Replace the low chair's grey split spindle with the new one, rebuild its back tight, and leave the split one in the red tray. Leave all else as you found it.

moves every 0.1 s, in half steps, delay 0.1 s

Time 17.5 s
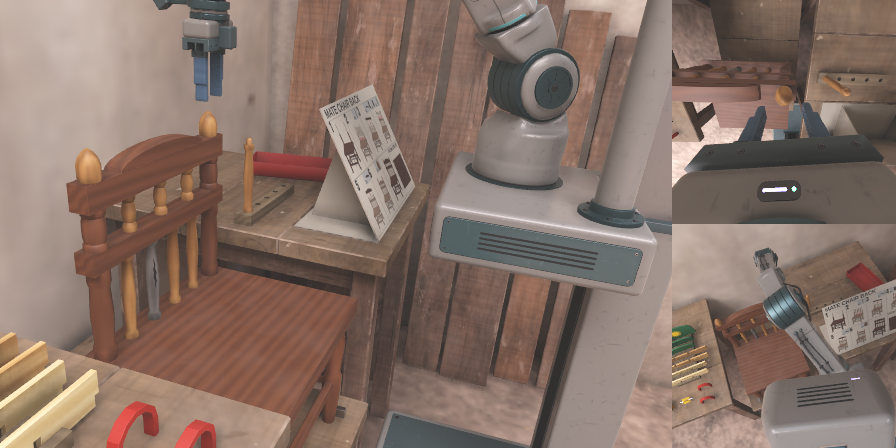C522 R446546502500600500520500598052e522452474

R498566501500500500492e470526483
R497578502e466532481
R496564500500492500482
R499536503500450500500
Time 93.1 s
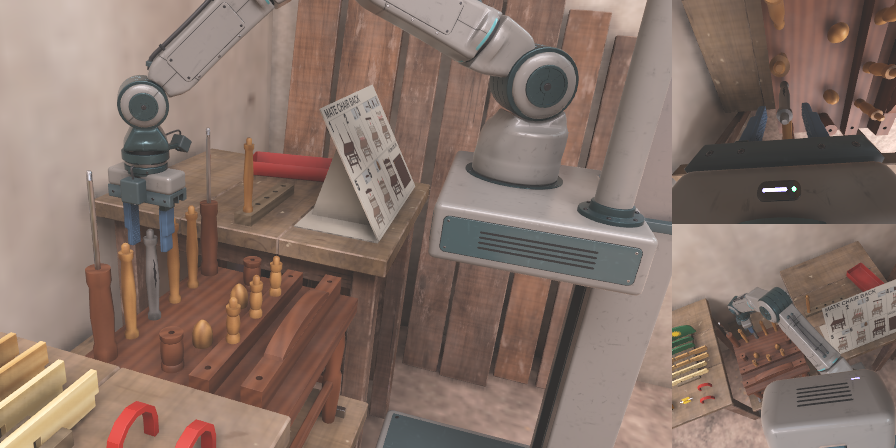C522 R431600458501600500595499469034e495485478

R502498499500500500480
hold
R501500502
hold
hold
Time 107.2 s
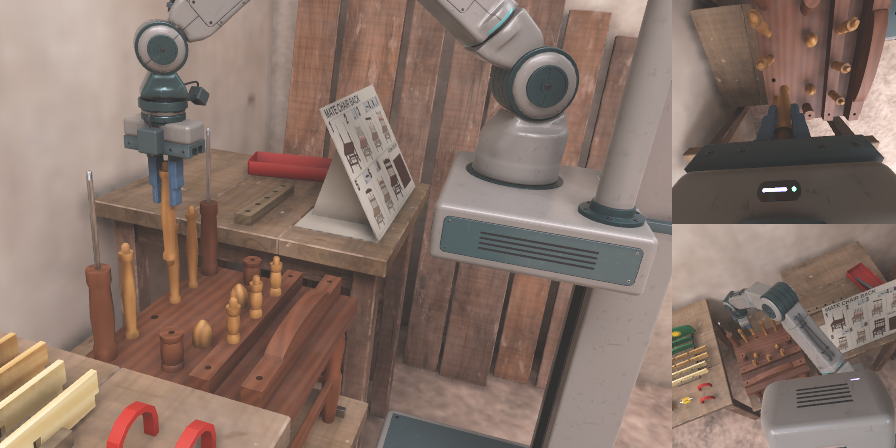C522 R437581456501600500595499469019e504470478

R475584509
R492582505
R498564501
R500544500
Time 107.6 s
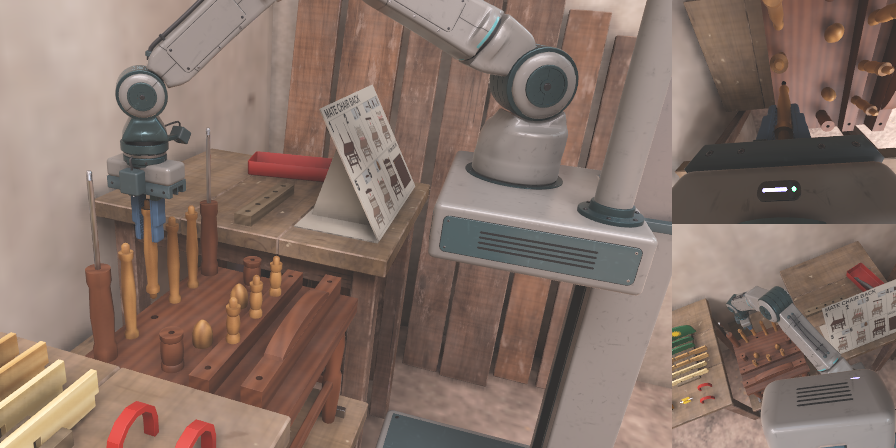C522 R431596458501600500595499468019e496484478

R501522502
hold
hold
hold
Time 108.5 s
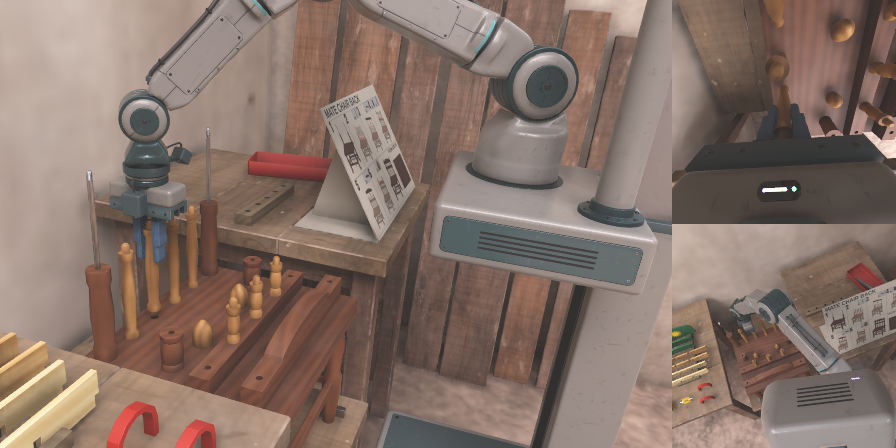C522 R431605458501600500595499468019e494488478

R500510500
R500510500
R500512500
R500510500
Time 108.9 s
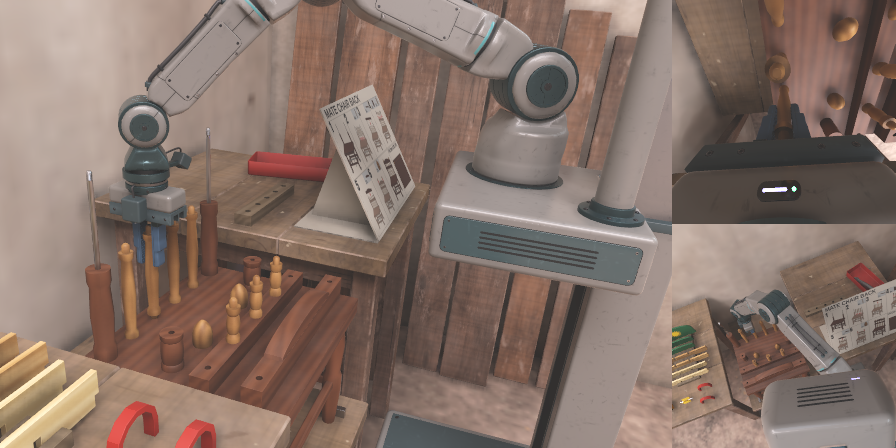C522 R431607458501600500595499468019e493490477

R500510500
R500510500
R500510500
R500500500
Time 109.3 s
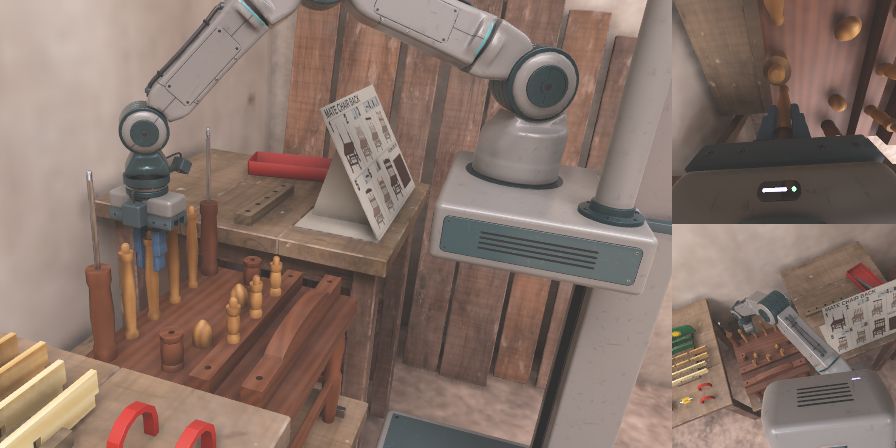C522 R431609458501600500595499468019e493491477

hold
hold
hold
hold
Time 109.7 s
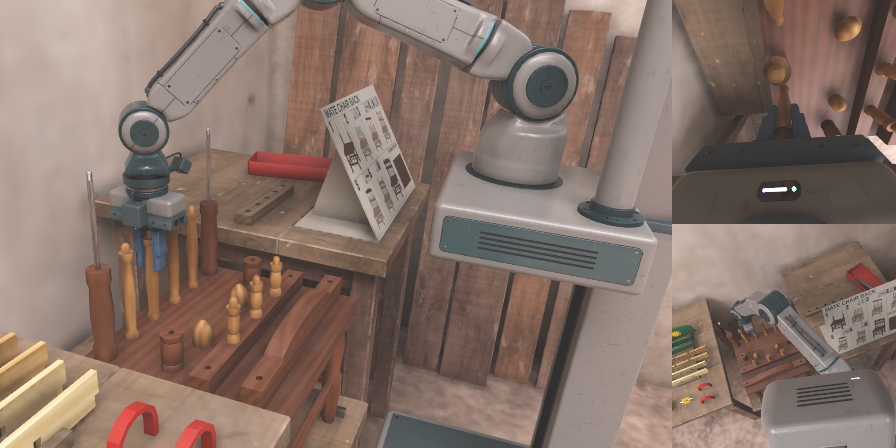C522 R431609458501600500595499468019e493491477

hold
R500500500500500500526
hold
hold
hold
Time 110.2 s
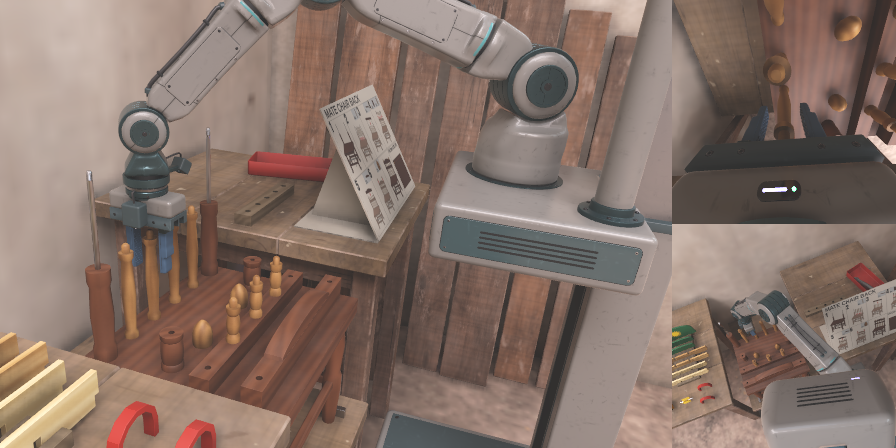C522 R431609458501600500595499468045e493491477

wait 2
R500472500
R500440500
R503416501
R507410500
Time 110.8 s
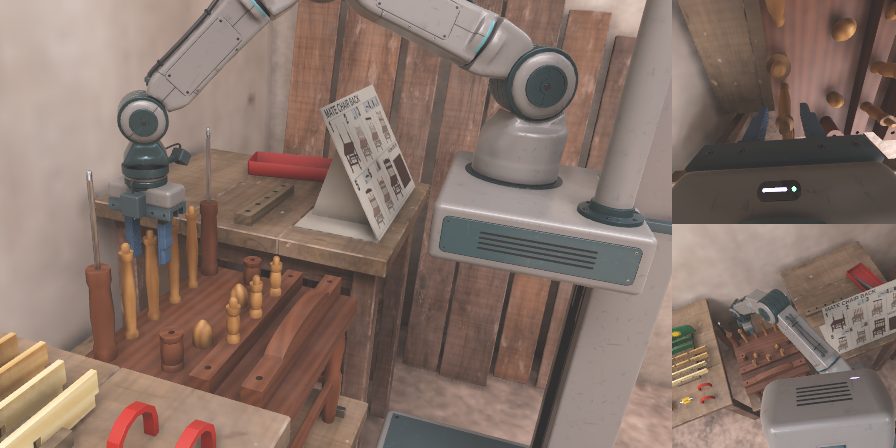C522 R431605458501600500595499468045e494487478

R521428496
R542454492500500500503
R575484487
R601504483
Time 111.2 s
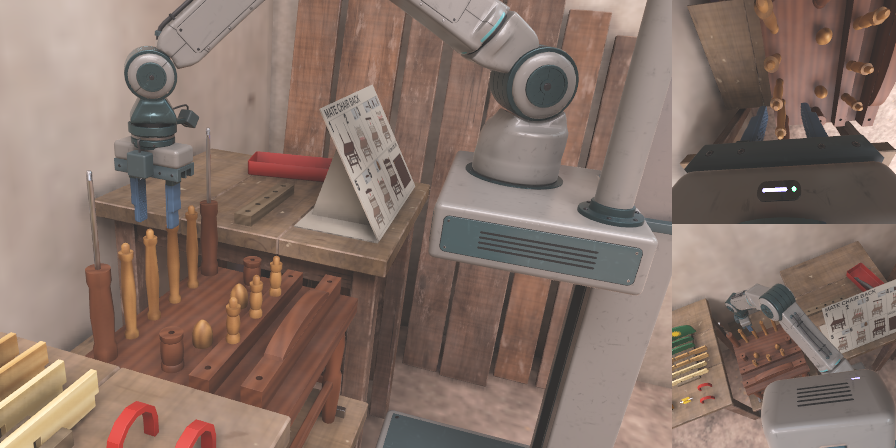C522 R436588457501600500595499468048e501474479

R617524482
R620538482499500498504
R607550486
R590554492
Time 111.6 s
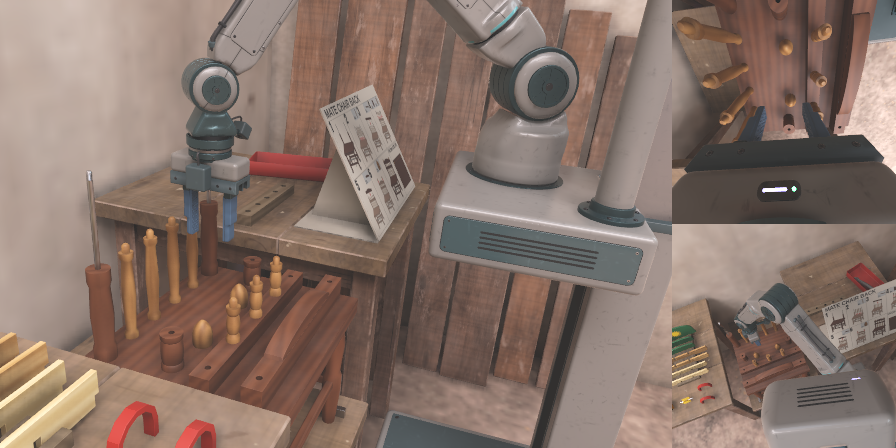C522 R460593453501600500595499468052e509464475

R565546494
R541532497
R519516500
hold
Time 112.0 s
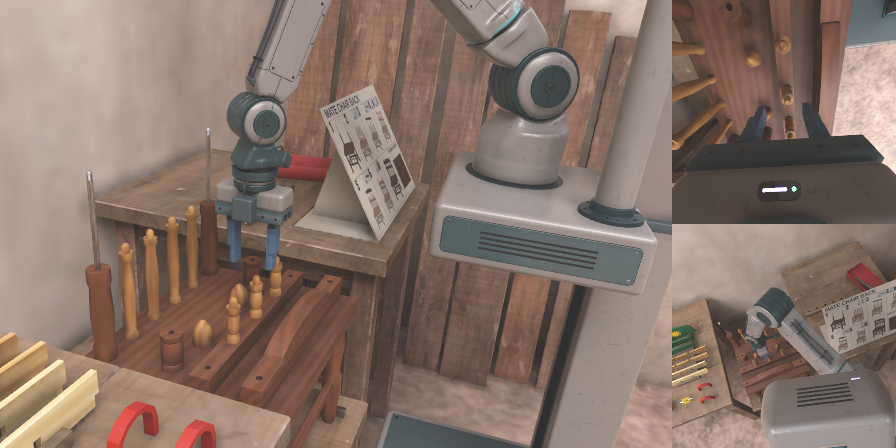C522 R474602452501600500595499468052e509465471

hold
hold
R500532500
R500566500
R500588500
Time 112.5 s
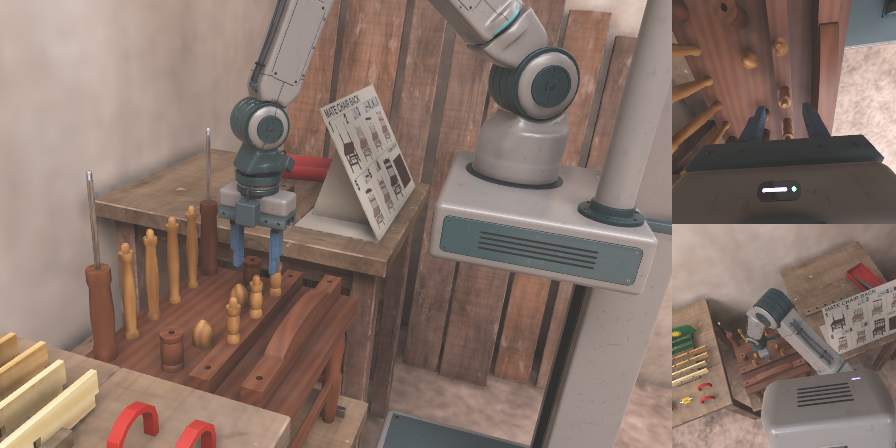C522 R475605452501600500595499468052e508467470

R500588500
R501576502
R500554500501498502500
R500528500
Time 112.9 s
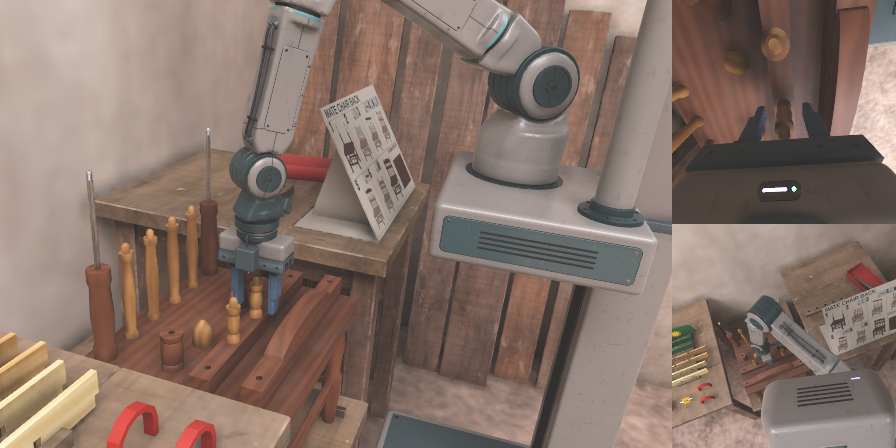C522 R475623452501600500595499468052e499481466

R500508500
hold
R500500500500500500460
R502500499500500500460
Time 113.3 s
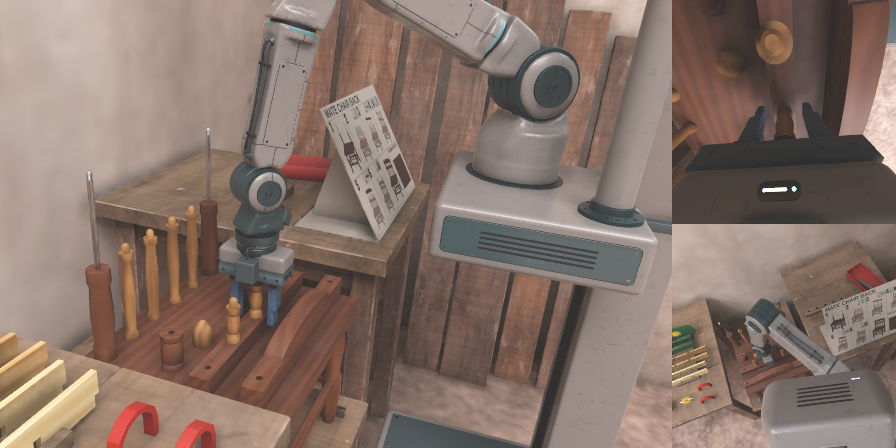C522 R475627452501600500595499469052e498484464

R500500500500500500468
hold
hold
hold
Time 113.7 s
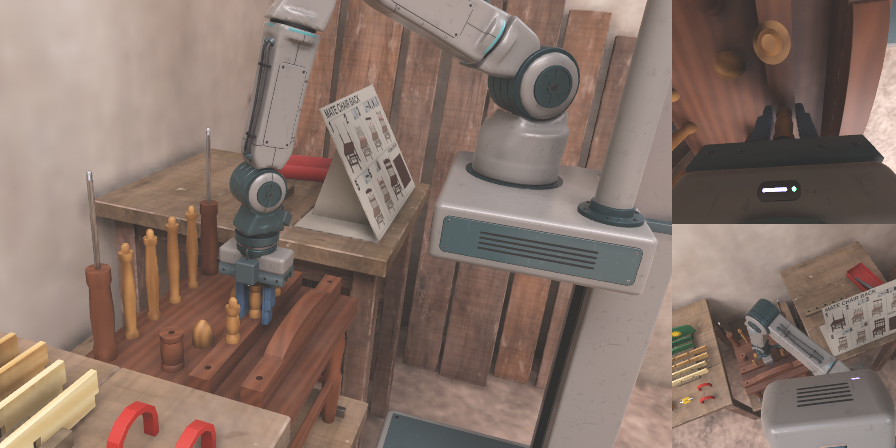C522 R475627452501600500595499469032e498484464

R500470500
R500440500
R500408500
R501386502
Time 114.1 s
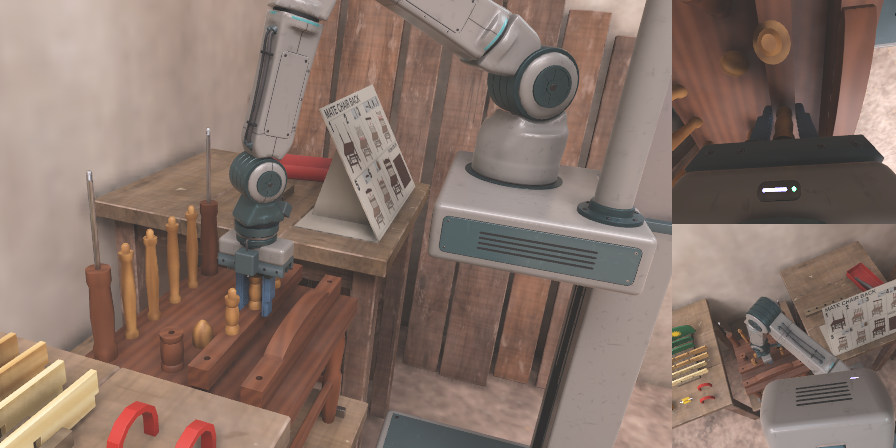C522 R475621452501600500595499469032e500479465

R497370502
R495366503
R489366505
R484366505e572430530
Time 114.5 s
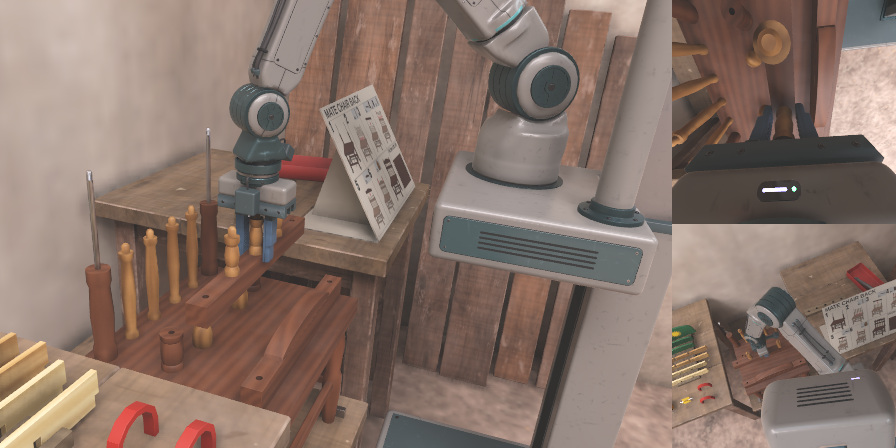C522 R474595452501600500595500469032e513460473

R482364505
R475368506
R458380513
R438396521
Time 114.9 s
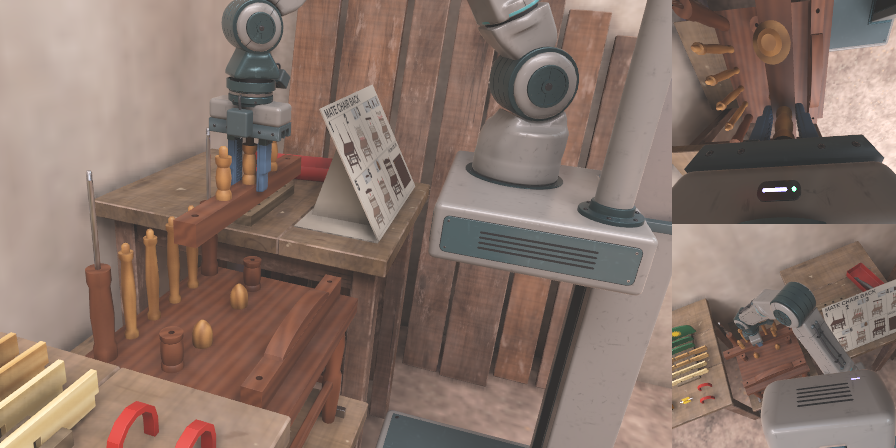C522 R470566453501600500595499469032e528446478

R411422529
R394446535
R388470537
R396484534
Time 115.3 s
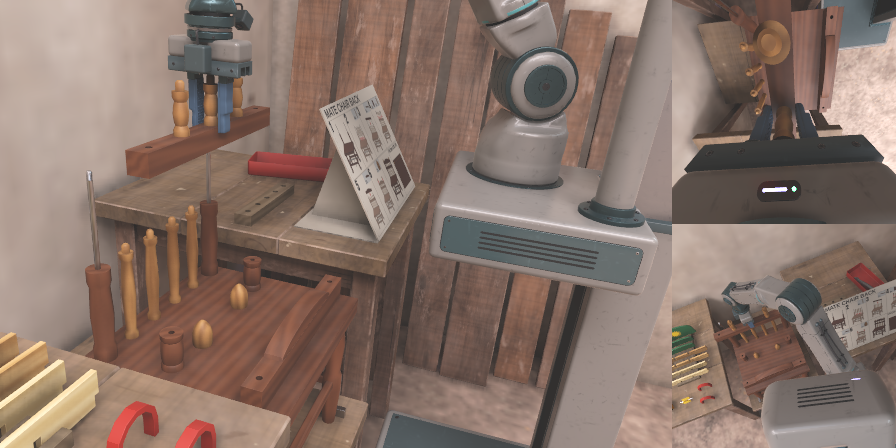C522 R453549459501600500595499469032e526448482

R420500528
R445512519
R470524510
R489528505
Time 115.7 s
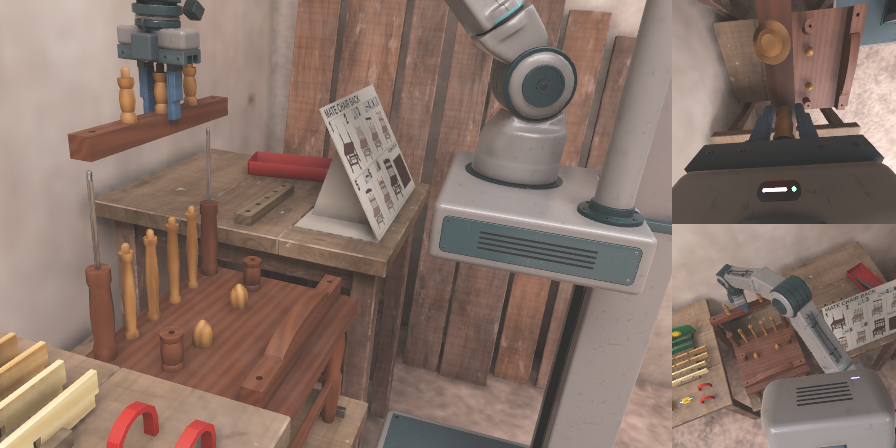C522 R435548465501600500595499469032e514458484

R498520501
hold
hold
hold
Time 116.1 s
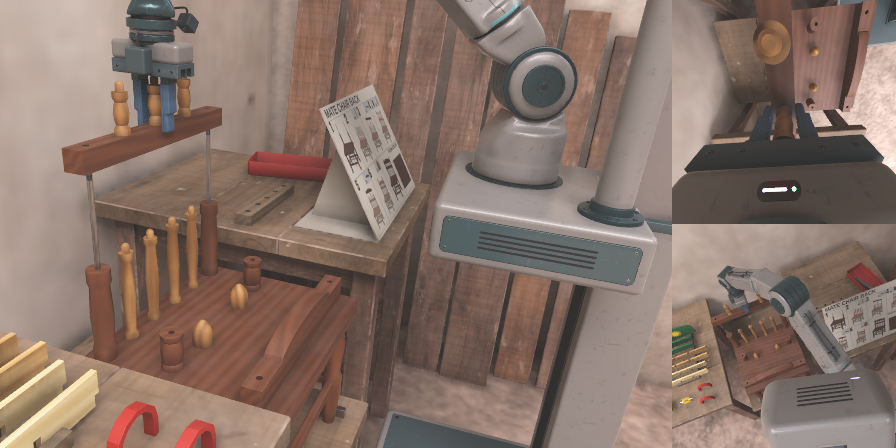C522 R433553465501600500595499469032e512460484

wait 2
R503500501
R503504501
R500508500
R500508500
R500508500
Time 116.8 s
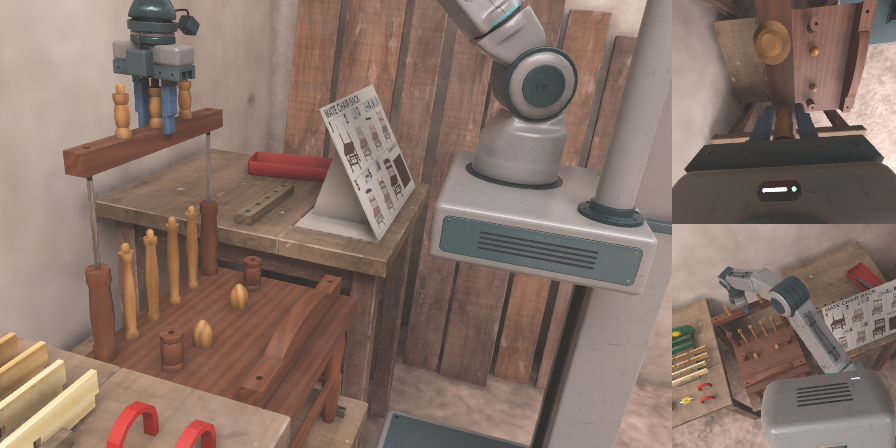C522 R433554465501600500595499469032e512460484

R501508502
R501508502
R500506500
R502506499
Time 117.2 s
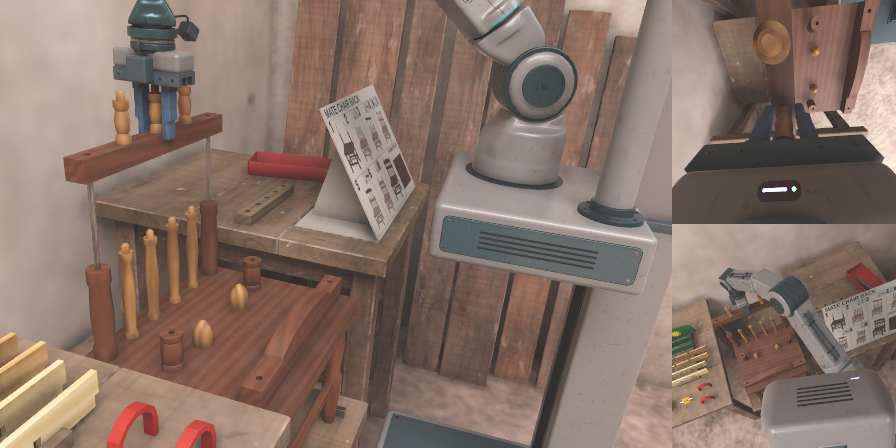C522 R433556465501600500595499469032e511461484

R502506499
R501504502
hold
hold
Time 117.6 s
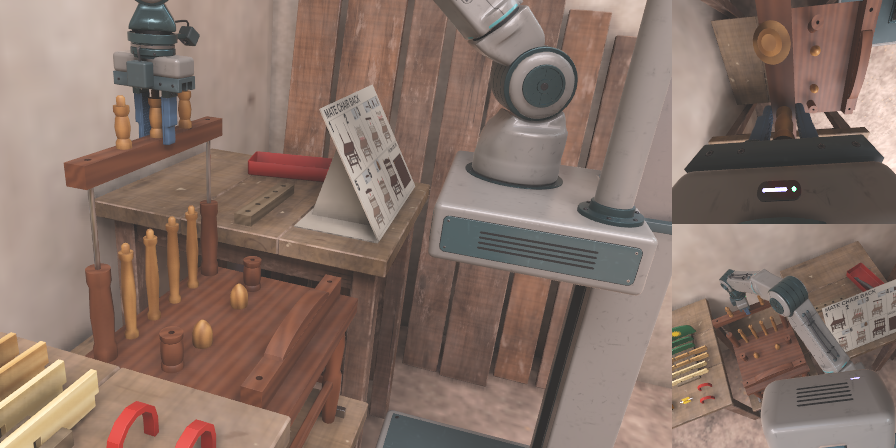C522 R433558465501600500595499469032e511461484

hold
hold
R502524499
R502552499
R500570500
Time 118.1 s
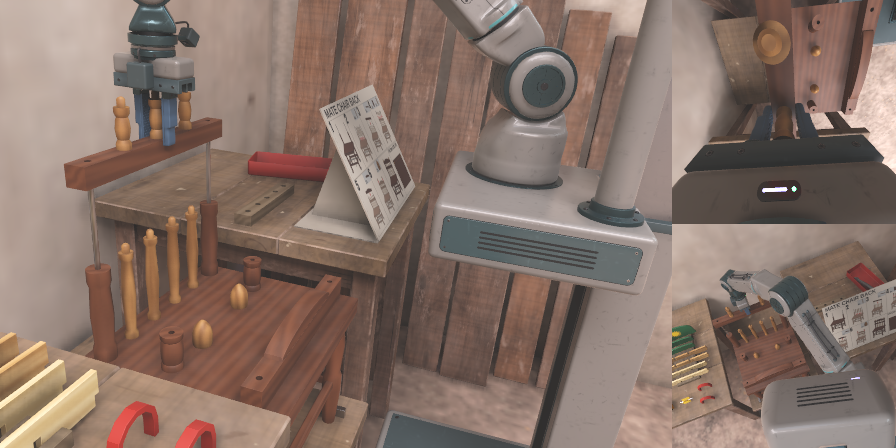C522 R434560465501600500595499469032e510462484

R500572500
R500574500
R500574500
R500560500
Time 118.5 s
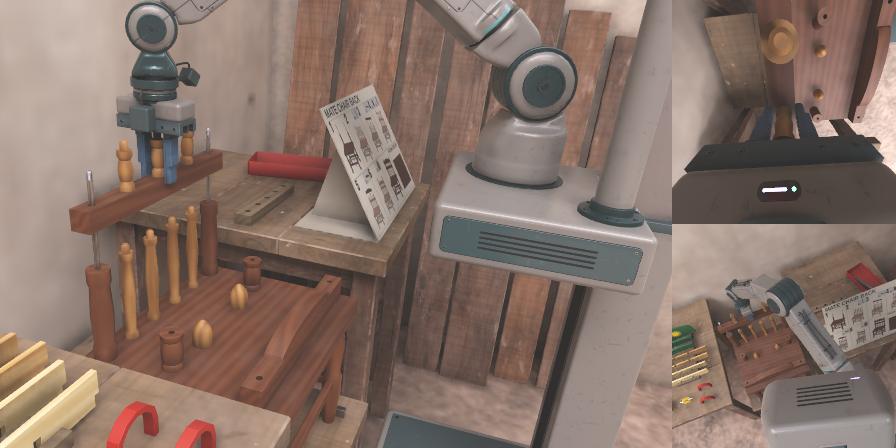C522 R433576465501600500595499469032e505469484

R500542500
R501518502
R500504500
hold
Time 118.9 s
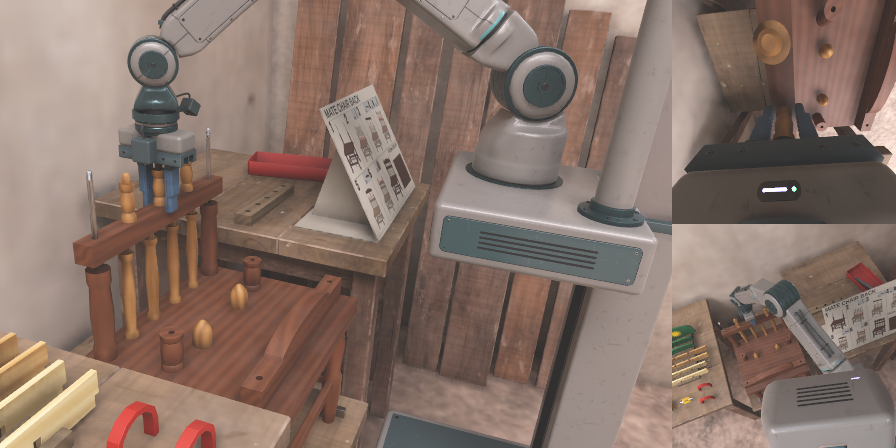C522 R433586465501600500595499469032e501474483

hold
R501498502
R501502502
R500506500
R500508500
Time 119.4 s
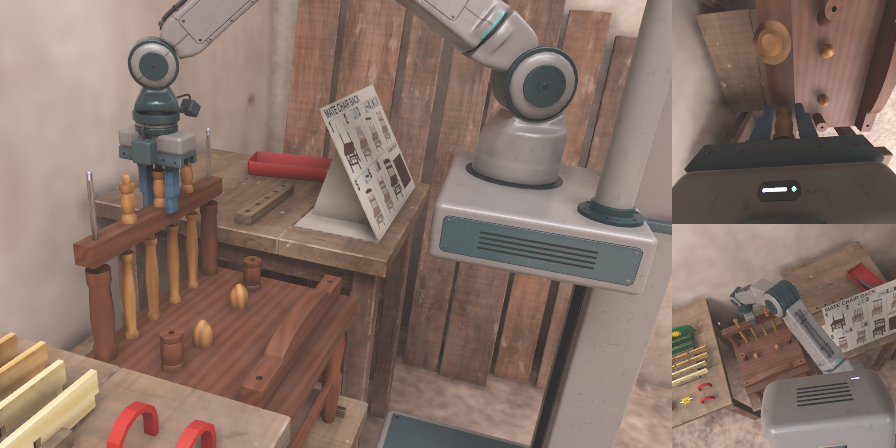C522 R434587465501600500595499469032e501474483

R500508500
R503508501
R502510499
R500510500
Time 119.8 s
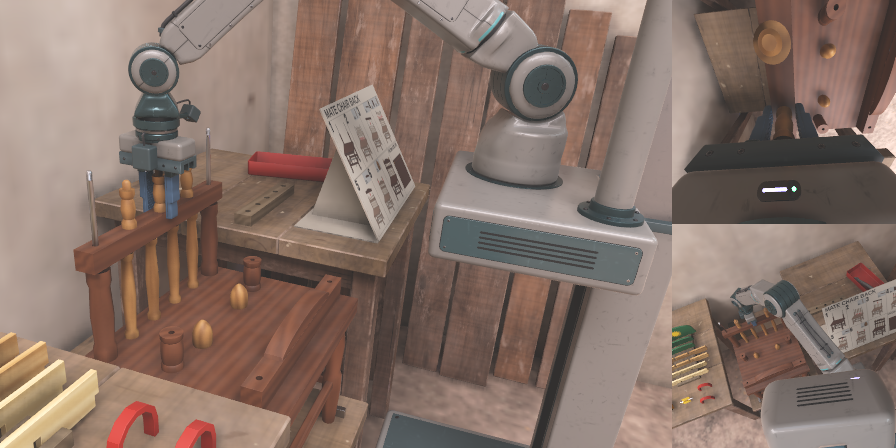C522 R434589465501600500595499469032e500475483

R500508500
R500508500
R500498500
hold
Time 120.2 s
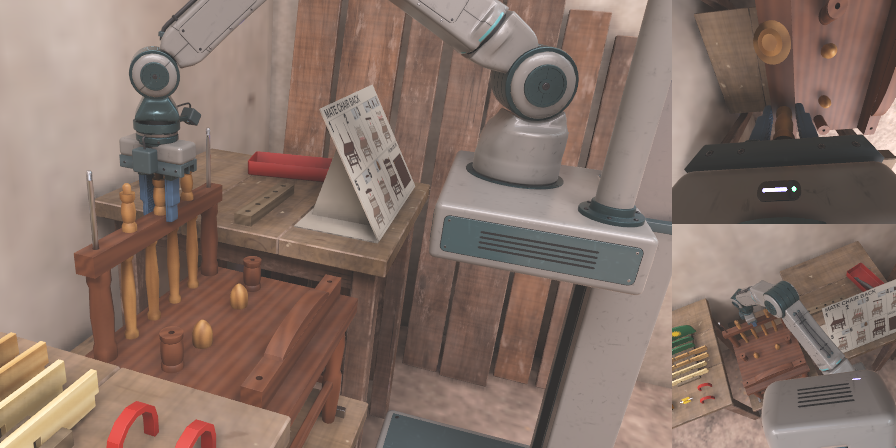C522 R433590465501600500595499469032e500476483

hold
hold
hold
hold
R500500500500500500520
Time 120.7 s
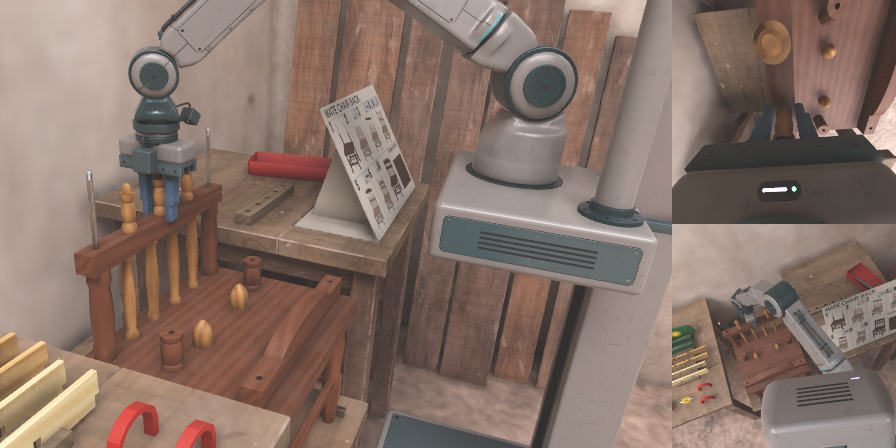C522 R433590465501600500595499469032e500476483

hold
hold
R501500502
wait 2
R500494500
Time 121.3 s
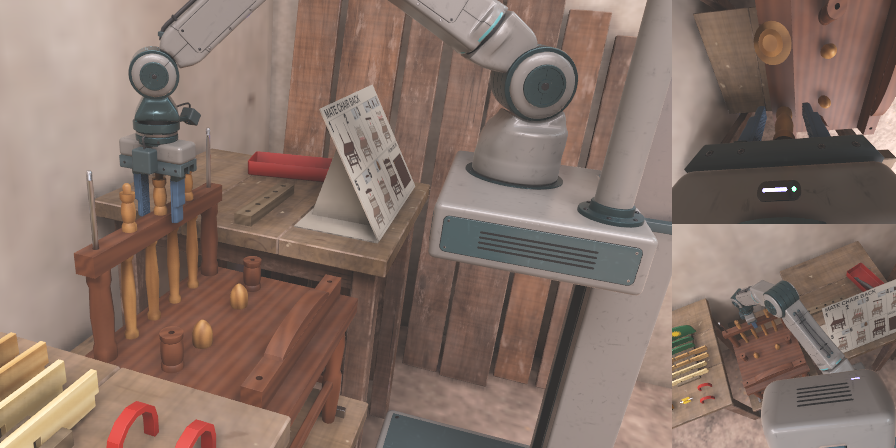C522 R434590465501600500595499469052e500476483

R500470500
R500440500
R503412501
R503398498500504500500
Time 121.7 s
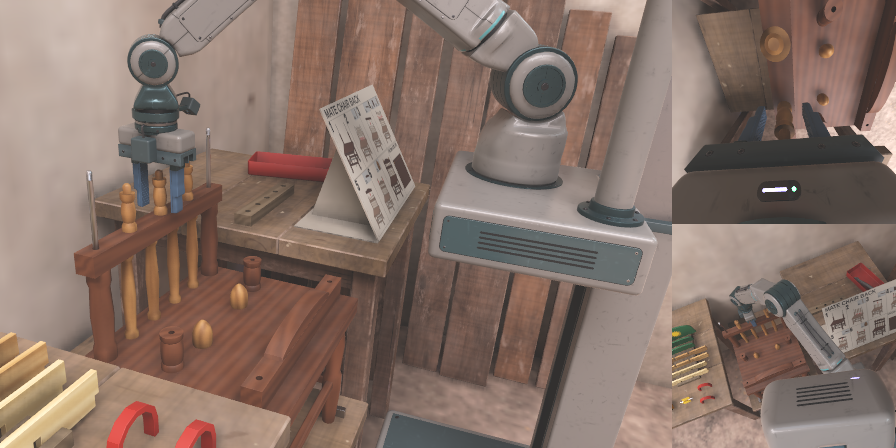C522 R433583465501600500595499469052e502473483

R512416485500514500500
R525446469500526500500
R547480444499550498500
R563504421499572498500
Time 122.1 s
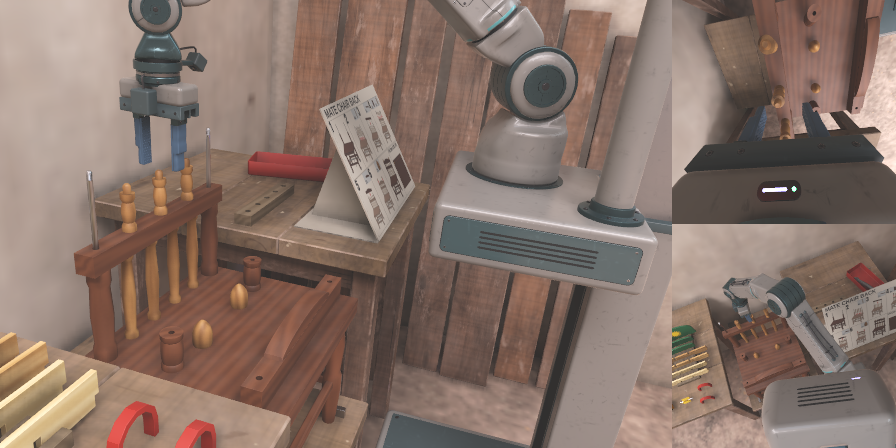C522 R436566462500600500591500460052e510463482

R569526408500584500500
R561544406500588500500
R539574420500586500500
R514602434500580500500
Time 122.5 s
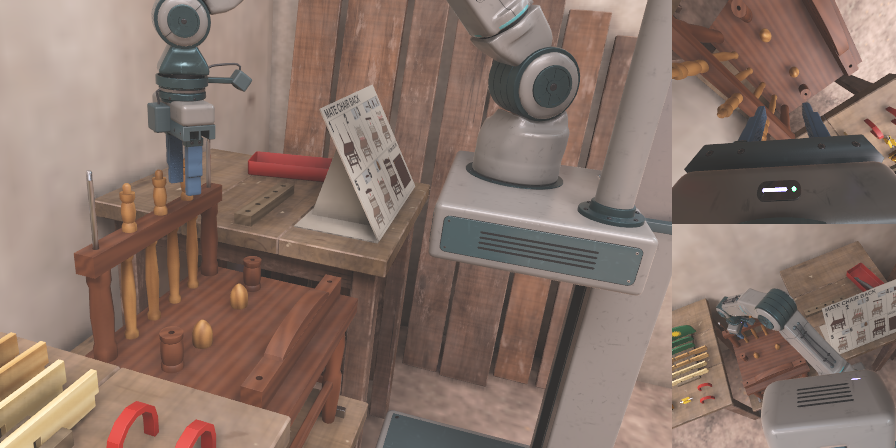C522 R450571444501600500553499415052e515458468

R495622448499572498500
R485626455500566500500
R482620461500560500500
R484608465498552501500
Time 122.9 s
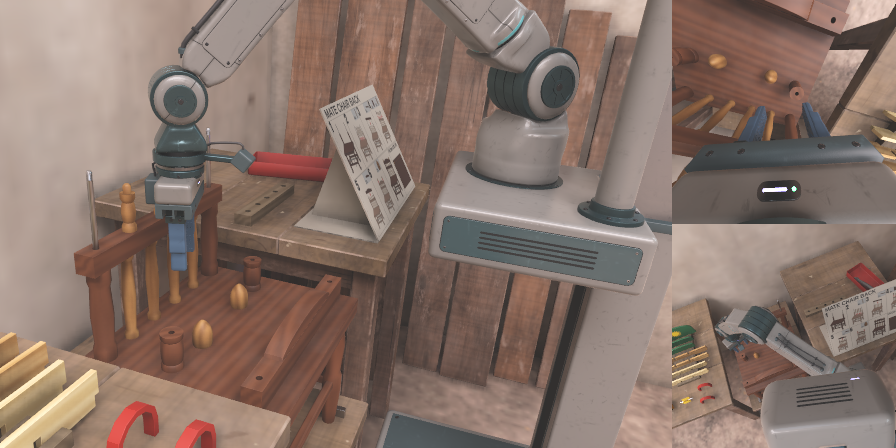C522 R451592433501600500506500400052e508474453

R488580474498538501500
R492550484498524501500
R496522493499512503500
R499506498
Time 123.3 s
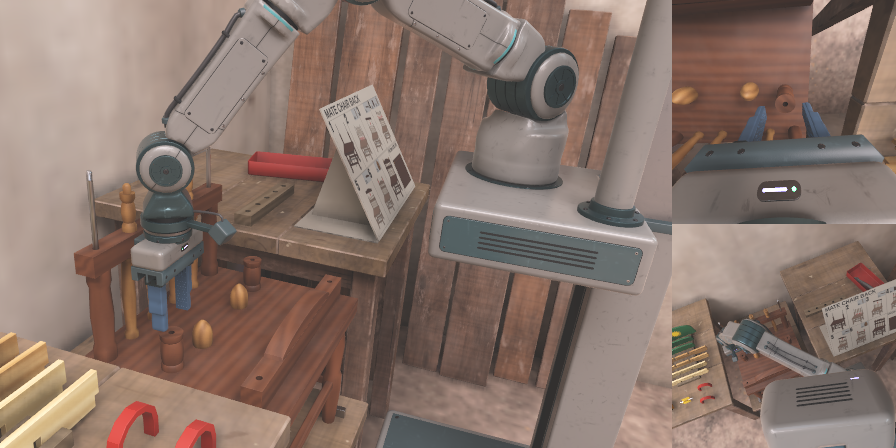C522 R448613426501600500470500404052e503489445

R500500500500500500500
hold
hold
R500524500
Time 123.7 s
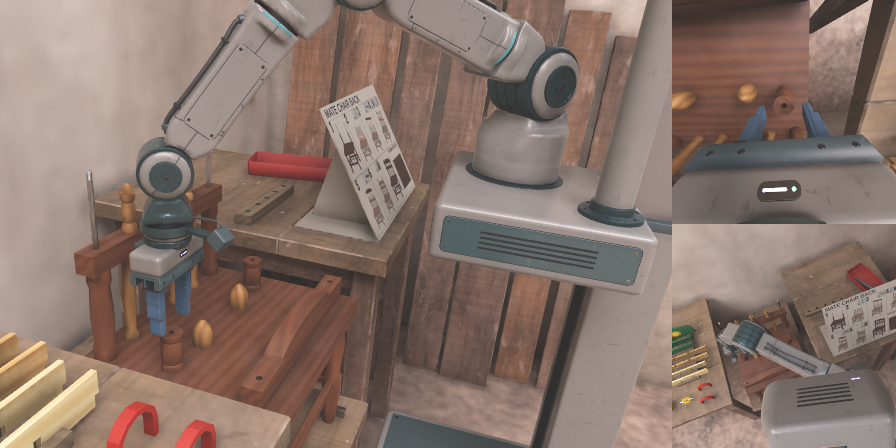C522 R448614425501600500469500405052e503490444

R500546500
R500550500
R500536500
R501520502
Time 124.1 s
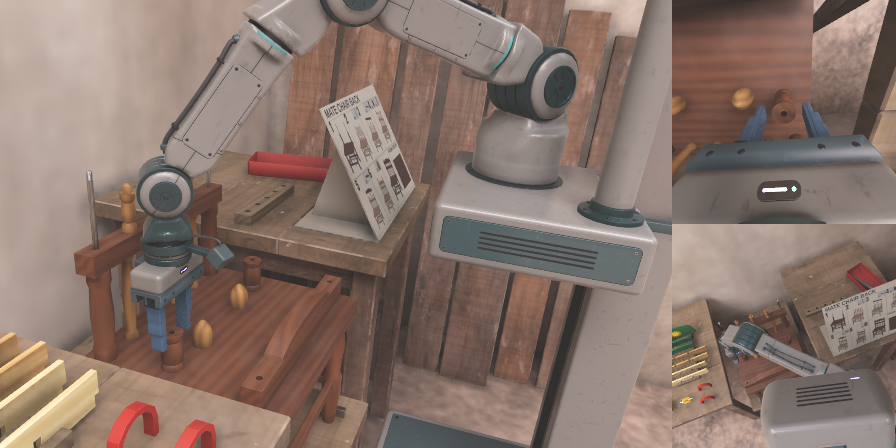C522 R448622425501600500469500405052e501495444

hold
hold
R500500500500500500460
R500500500500500500460
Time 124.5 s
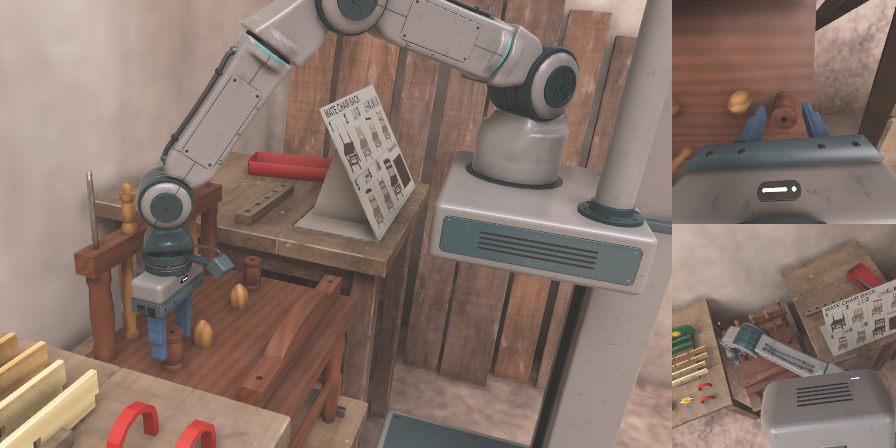C522 R448625425501600500469500405052e500497444

R500500500500500500460
R500500500500500500490
R500500500500500500490
R500500500500500500490
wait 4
R501470502
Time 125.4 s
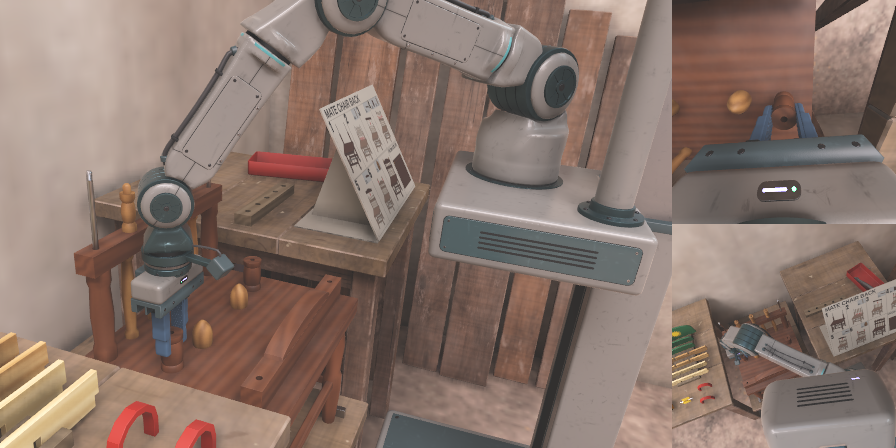C522 R448625425501600500469500405031e500498443

R501436502
R500400500
R502378499
R502364499
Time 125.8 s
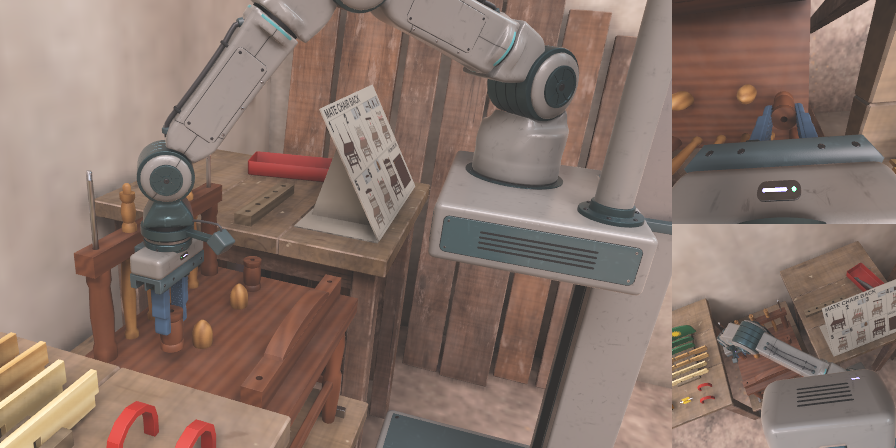C522 R448612425501600500469500405031e503488445

R500362500
R500362500
R500362500
R501362502
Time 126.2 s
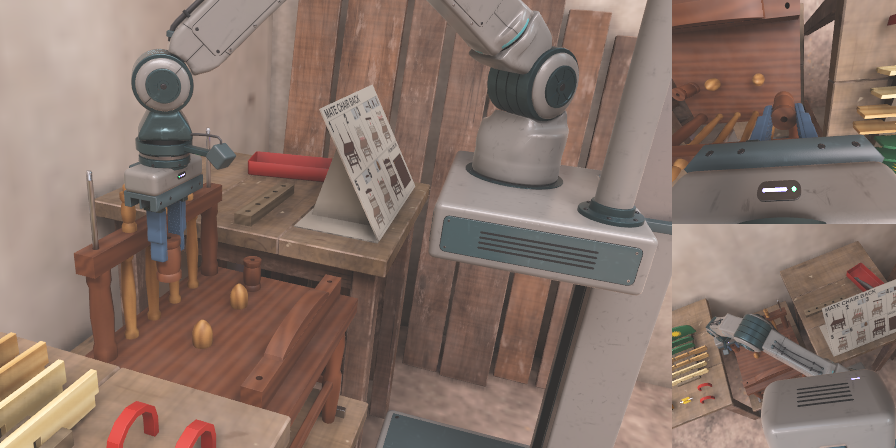C522 R448583425501600500469500405031e513470448

R497366502
R485378503
R464394504
R433426510
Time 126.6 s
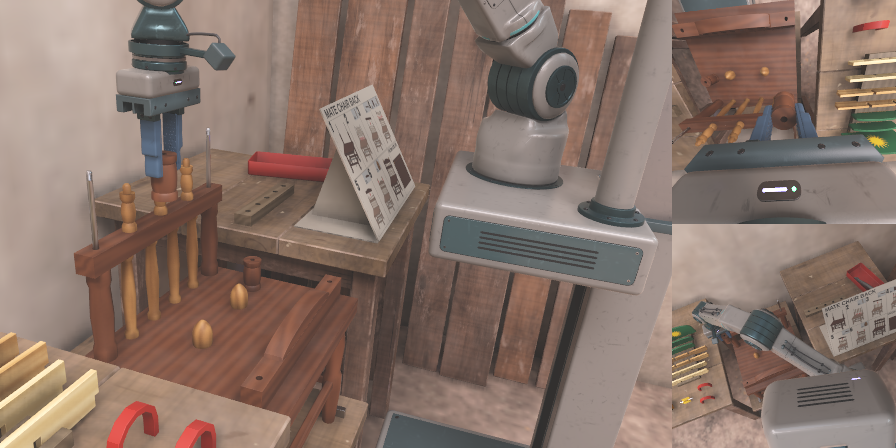C522 R446554425501600500469500405031e521458453

R404456514
R402484514
R414500510
R445516507
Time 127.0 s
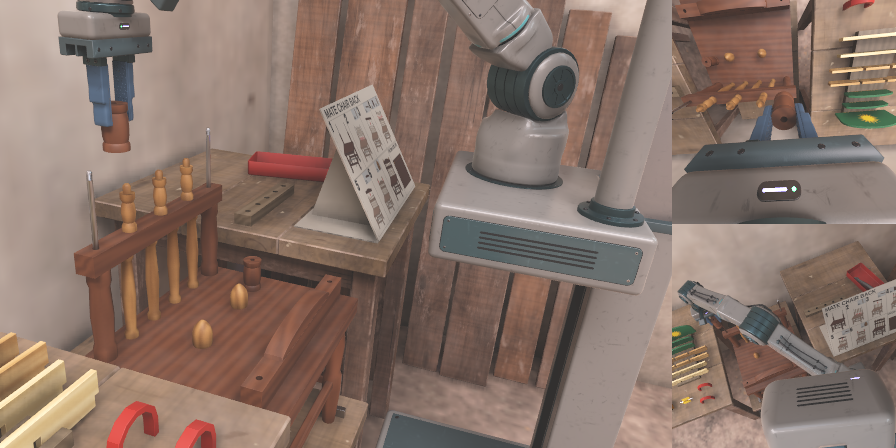C522 R429542428502600500469500405031e511468454

R472528504
R491534501
R497532499
R500526500
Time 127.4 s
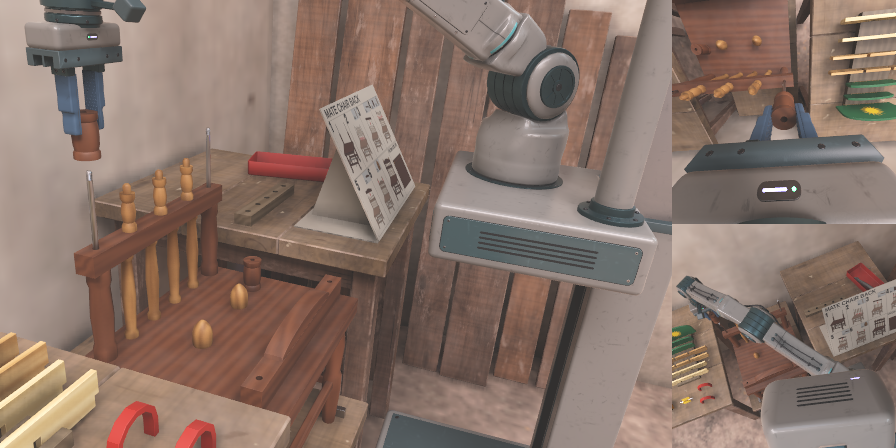C522 R421547429501600500469500405031e504478455

R500518500
R502510499
hold
hold
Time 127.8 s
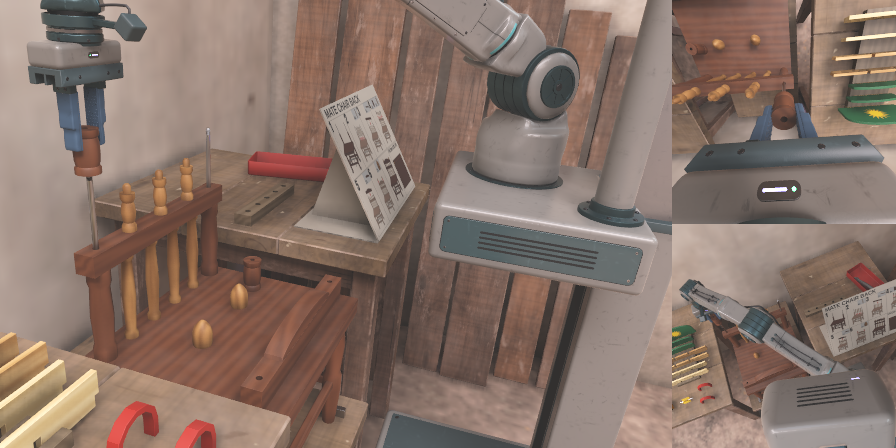C522 R421551429501600500469500405031e504479454

hold
R499524503
R499552503
R500574500
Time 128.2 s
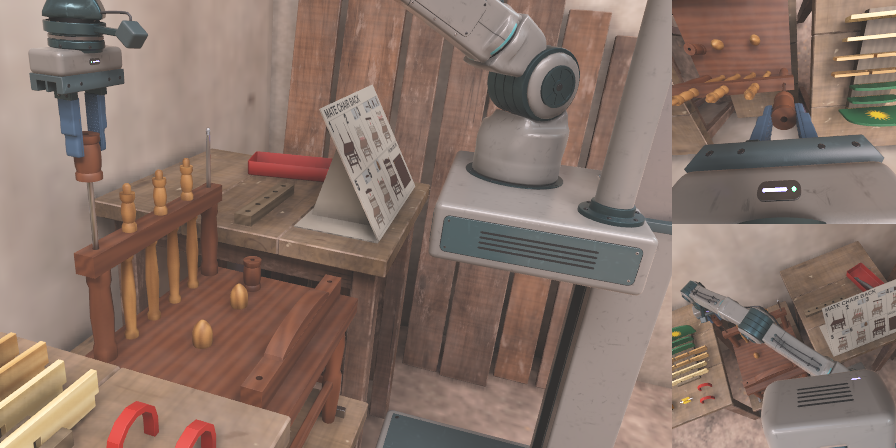C522 R421555429501600500469500405031e504479454

R500582500e493526485
R500582500e490530485
R500572500
R500554500
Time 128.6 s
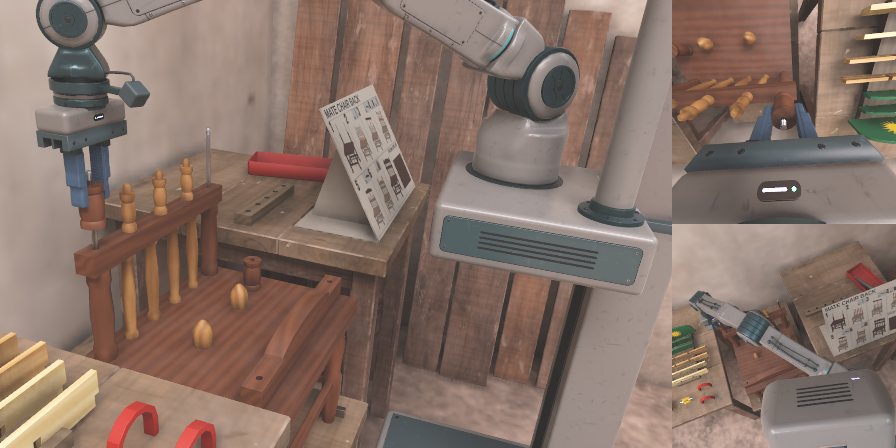C522 R421572429501600500469500405031e501485452

R500538500
R500518500
hold
hold
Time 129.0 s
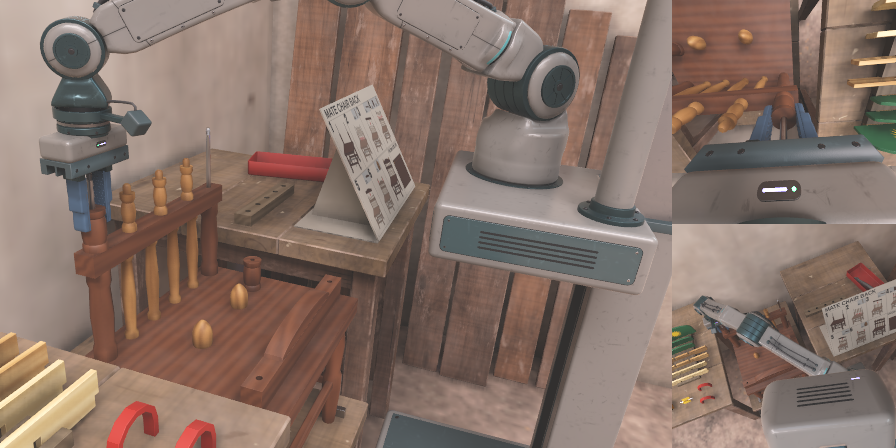C522 R421579429501600500469500405031e500489451

R500500500500500500521
hold
hold
hold
hold
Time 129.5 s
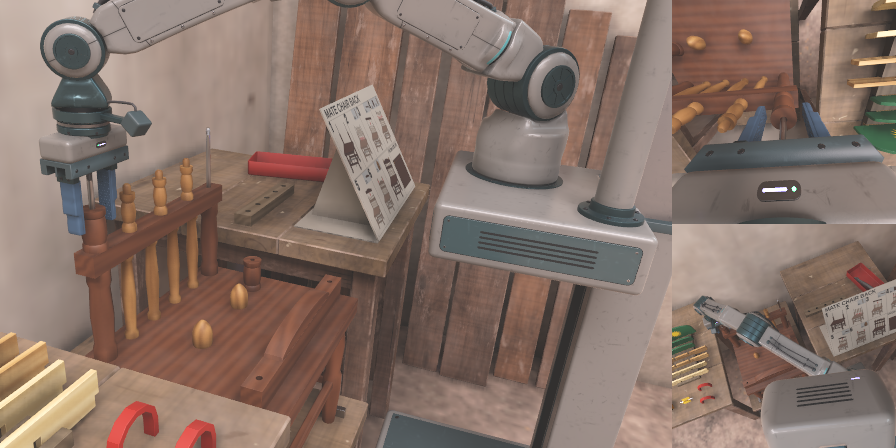C522 R421579429501600500469500405052e500489451

hold
R514492496
R532484491
R562484482
R584494479
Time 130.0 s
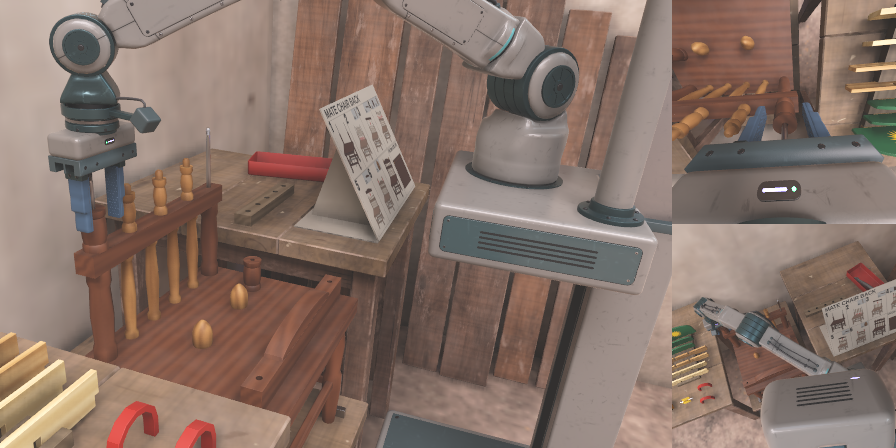C522 R426577427501600500469500405052e502485451

R587508499
R578522526
R562538563
R551552591
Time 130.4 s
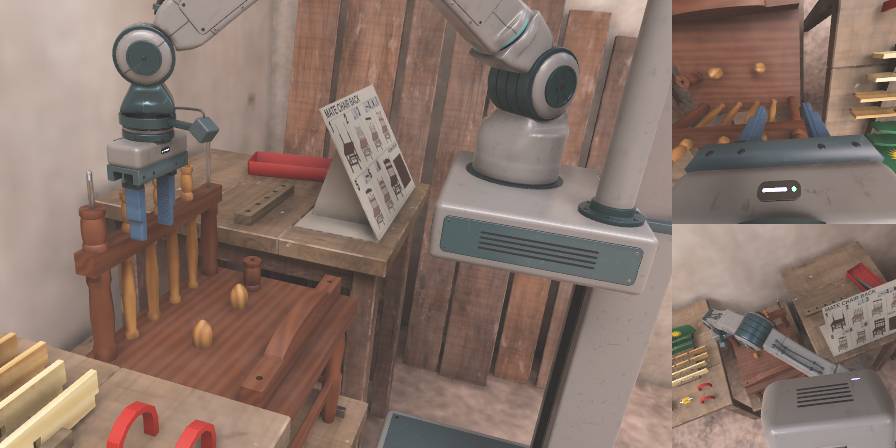C522 R444580429500600500469500405052e511471449

R546560608
R545562611
R545562611
R544562612
